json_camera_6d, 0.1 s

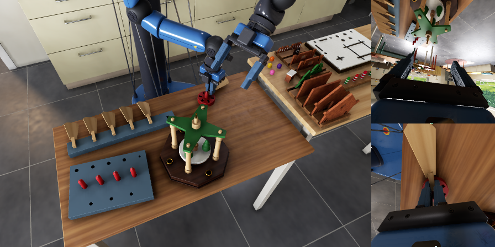R 108 -145 1054, 1 59 81, 75 52 -40, 11. L 120 -131 651, -50 82 29, 69 57 -44, 94. Base. Camera 1512, -1 -61 -79
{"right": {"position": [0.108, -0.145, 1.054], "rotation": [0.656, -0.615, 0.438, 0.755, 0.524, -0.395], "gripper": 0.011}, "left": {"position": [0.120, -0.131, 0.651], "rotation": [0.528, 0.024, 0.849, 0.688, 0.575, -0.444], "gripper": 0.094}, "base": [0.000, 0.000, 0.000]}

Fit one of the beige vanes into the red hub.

{"right": {"position": [0.108, -0.145, 1.054], "rotation": [0.656, -0.615, 0.438, 0.755, 0.524, -0.394], "gripper": 0.026}, "left": {"position": [0.120, -0.131, 0.651], "rotation": [0.528, 0.024, 0.849, 0.688, 0.575, -0.444], "gripper": 0.094}, "base": [0.000, 0.000, 0.000]}
